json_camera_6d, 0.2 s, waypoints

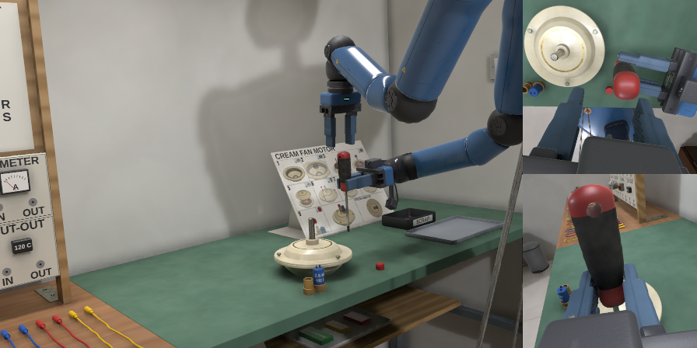R 221 25 1450, -87 21 -45, -47 -10 87, 28. L 201 -85 1412, 3 97 23, 87 -14 48, 51. Base. Camera 438, -6 -99 -14
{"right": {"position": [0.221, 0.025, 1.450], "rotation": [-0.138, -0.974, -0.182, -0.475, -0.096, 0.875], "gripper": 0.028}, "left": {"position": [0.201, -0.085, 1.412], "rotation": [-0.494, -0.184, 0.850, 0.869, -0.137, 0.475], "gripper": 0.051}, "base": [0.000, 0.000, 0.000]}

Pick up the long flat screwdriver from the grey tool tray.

{"right": {"position": [0.215, 0.025, 1.449], "rotation": [-0.116, -0.980, -0.165, -0.473, -0.092, 0.876], "gripper": 0.000}, "left": {"position": [0.207, -0.062, 1.433], "rotation": [-0.475, -0.101, 0.874, 0.878, -0.124, 0.462], "gripper": 0.051}, "base": [0.000, 0.000, 0.000]}
